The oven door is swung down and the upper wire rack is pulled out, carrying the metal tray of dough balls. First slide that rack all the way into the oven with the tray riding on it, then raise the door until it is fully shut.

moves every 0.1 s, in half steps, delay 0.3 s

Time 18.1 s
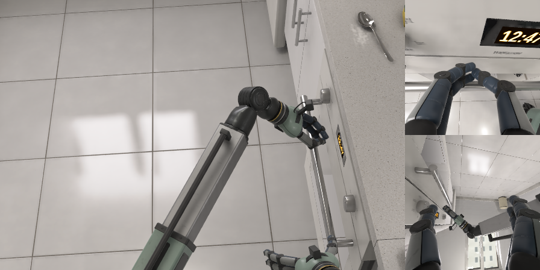C554 R540812401481568571404503472126t500425646i512574647m488574647e538787343 L563832492576565497500496400000t500507644i512498646m488497646e505799473

L376458495t500550496i500453498m500452499
L392470497t500529494i500468494m500465493
L416480496t500514495i500484495
L447488496
hold
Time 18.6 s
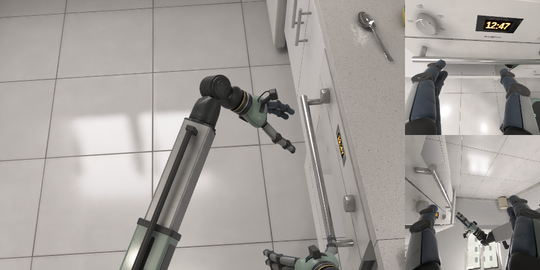C554 R539812401481568571404503472126t500425646i512574647m488574647e538787343 L537819491576565497500496400111t500567649i512438651m488439651e484789472

Lt500500499
Lt500499500
hold
hold
hold
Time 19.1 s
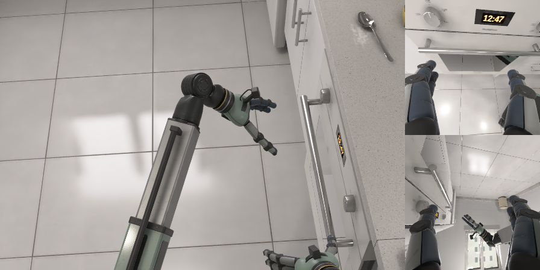C554 R539812401481568571404503472126t500425646i512574647m488574647e538787343 L528817491576565497500496400126t500575645i512426647m488427647e475787471

hold
hold
hold
hold
hold
